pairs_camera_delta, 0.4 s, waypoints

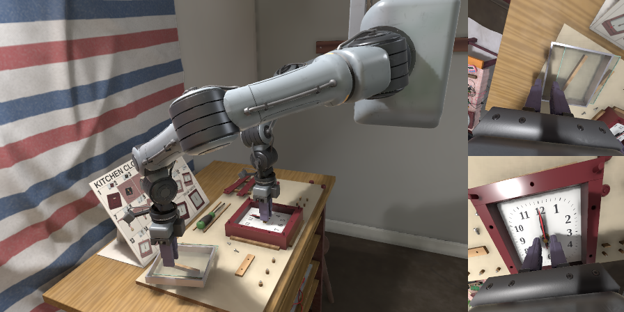R 108 199 1185, 6 93 37, 44 -36 82, 20. L -166 267 921, 6 93 37, 17 -37 91, 20. Base. Camera 697, -6 -93 -37

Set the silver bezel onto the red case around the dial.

R: position x=-4 y=-54 z=+14 rotation rx=+0.6 ry=+9.0 rz=+3.7 grip=+22 | L: position x=+2 y=+36 z=+14
